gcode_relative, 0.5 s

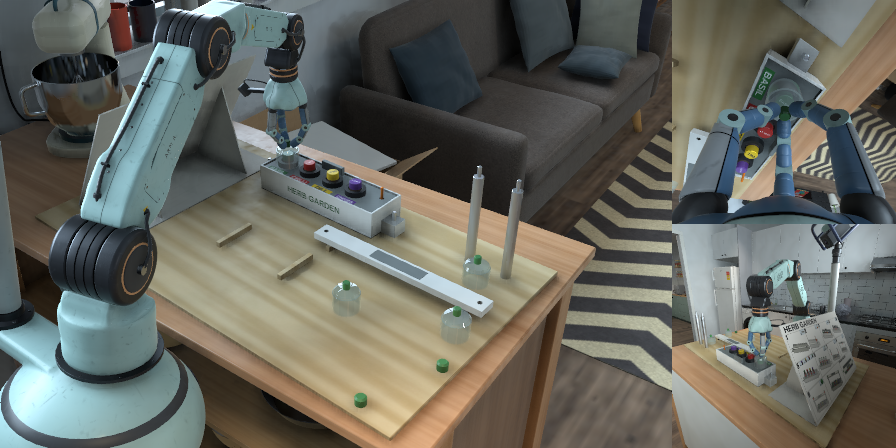R 590 166 126, 2 1 -100, 100 -7 2, 12, tips 0 -14 146, 13 8 146, -12 7 147. Base. Camera -557 -840 889, 67 51 -54, 60 -80 0

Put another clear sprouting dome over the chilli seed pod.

G91 G1 X-0.5 Y-1.0 Z3.0 A0.0 B0.0 C0.0 S22.6
M100 (thumb) 0.0 -5.2 0.2
M100 (index) 2.1 2.0 0.1
M100 (middle) -3.8 2.3 0.0
